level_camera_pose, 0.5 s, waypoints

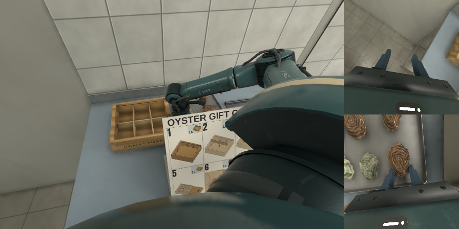R 80 550 467, 34 94 9, 27 0 -96, 37. L -466 372 110, -31 82 49, 84 -1 54, 56. Base. Head -42 46. Camera 576, 0 72 70, 100 0 0
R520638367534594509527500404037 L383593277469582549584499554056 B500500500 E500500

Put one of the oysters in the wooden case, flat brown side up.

R509619368531594516547500412027
